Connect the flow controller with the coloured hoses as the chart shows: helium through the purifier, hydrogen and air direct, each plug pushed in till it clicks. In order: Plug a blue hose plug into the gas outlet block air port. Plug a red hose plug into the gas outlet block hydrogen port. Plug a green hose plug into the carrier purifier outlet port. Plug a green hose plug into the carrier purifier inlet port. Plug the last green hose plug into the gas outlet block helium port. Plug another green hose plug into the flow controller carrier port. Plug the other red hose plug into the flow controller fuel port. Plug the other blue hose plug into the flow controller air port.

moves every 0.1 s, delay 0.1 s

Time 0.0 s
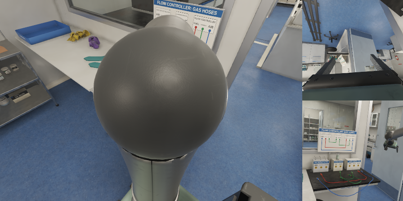C545 R559587350578562491516495599110e501520271

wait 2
R499500500 B500500499
R499500501500499500500 B501500497
R499500501 B501500496
R498500501500499500500 B501500495
R497500501500499500500 B501500494
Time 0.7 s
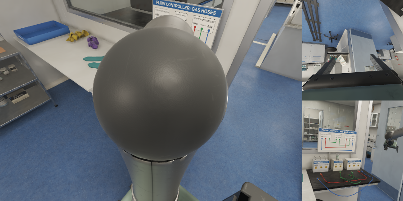C545 R559587350578562492515495599110e501520271

R497500501500499500500 B502500493
R497500502500498500500 B502500492
R496500502500498500500 B502500490
R496500502500498500500 B502500489
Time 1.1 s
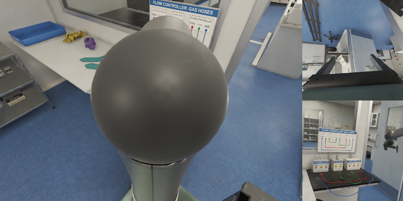C545 R557587351578562493512495599110e501520271

R495500502500497500500 B503500488
R495500502500497500500 B503500487
R495500503500497500500 B503500486
R495500503500497500500 B504501485
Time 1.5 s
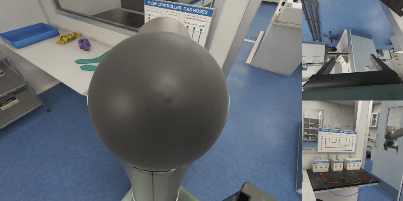C545 R555587352579562497508495600110e501520269

R493500502500497500500 B504501484
R493500502500497500500 B504500483
R494500504500497500500 B504500482
R492500503500496500500 B504500482
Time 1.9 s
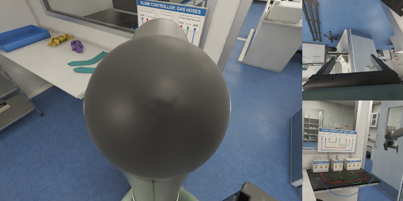C545 R552588353579562500503495600110e500521268

R492500503500496500500 B505501481
R493500503500496500500 B505501480
R492500503500496500500 B505501479
R493500504500496500500 B505501479
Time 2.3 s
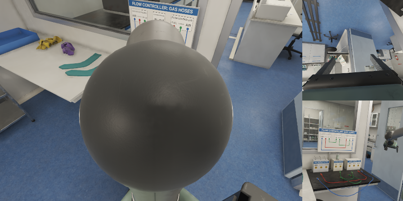C545 R549587355579562505497495600110e500521266

R491499503500496500500 B505501478
R491500504500496500500 B505501477
R491500502500495500500 B506501477
R492501504500495500500 B506502477
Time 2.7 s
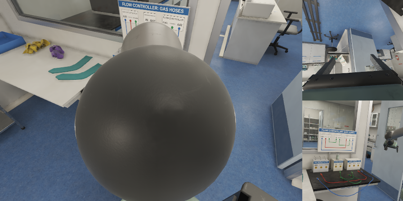C545 R545587356578561510491495599110e500521265

R491500503500495500500 B506502477
R491500503500495500500 B506501476
R491500503500495500500 B506501476
R491500503500496500500 B505502476
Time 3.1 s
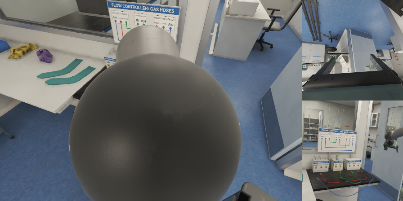C545 R541588357577561516483495598110e500521263

R491500502500496500500 B505503476
R491500503500495500500 B506502475
R490500503500495500500 B506502475
R491500504500495500500 B506503476
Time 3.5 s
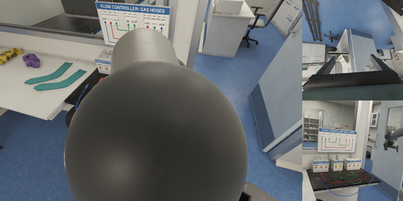C545 R537587359576561522476495597110e500521261

R491499501500495500500 B506502476
R491500503500495501500 B505502476
R491500502500495501500 B505503476
R492500502500496500500 B505503477
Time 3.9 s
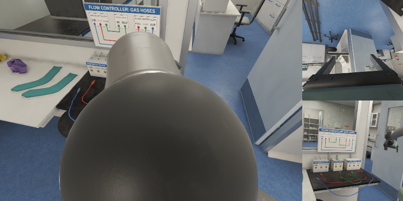C545 R533587360574562528469495595110e500522259

R491501503500496500500 B505503477
R492500502500496500500 B505503478
R492499502500495500500 B505503478
R491500503500495500500 B505503479
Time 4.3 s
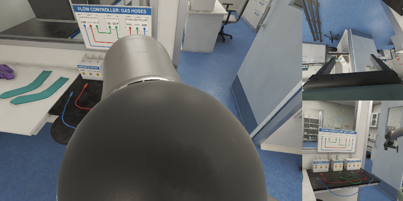C545 R529587361572562532462495593110e501522257

R492500501500496500500 B505502480
R492500502500496500500 B504502480
R493501502500496500500 B503503480
R493500501500497500500 B504503482
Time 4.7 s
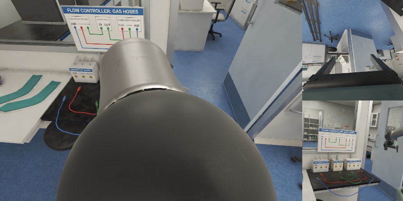C545 R525587362569562537456495590110e501522256

R493500502500497500500 B504503483
R493500502500497500500 B503503483
R494500500500497500500 B503502484
R494500502500497500500 B503502485
